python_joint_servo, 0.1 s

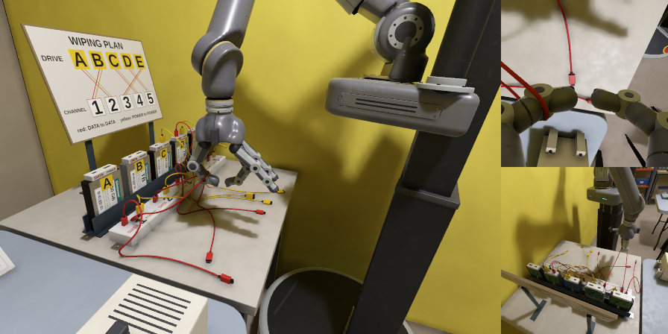R joints -18 50 40 122 -67 40 -122, 305 346 173, -6 -3 -100, -85 -52 7, 12, tips 0 -19 158, 30 125 157, 0 16 160, -30 124 157. Torso joints 864. Base. Camera -54 755 454, 52 -76 -39, -80 -59 8
arm.servo_j([-0.320, 0.864, 0.699, 2.123, -1.164, 0.693, -2.124])
arm.gripper.move(0.012)
arm.move_thumb(0.000, -0.019, 0.158)
arm.move_index(0.030, 0.125, 0.157)
arm.move_middle(0.000, 0.016, 0.160)
arm.move_ring(-0.030, 0.124, 0.157)
torso.move(0.864)
base.move(0.000, 0.000, 0.000)

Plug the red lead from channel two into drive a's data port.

arm.servo_j([-0.325, 0.859, 0.695, 2.131, -1.169, 0.685, -2.110])
arm.move_middle(0.000, 0.017, 0.160)
arm.move_ring(-0.030, 0.125, 0.156)
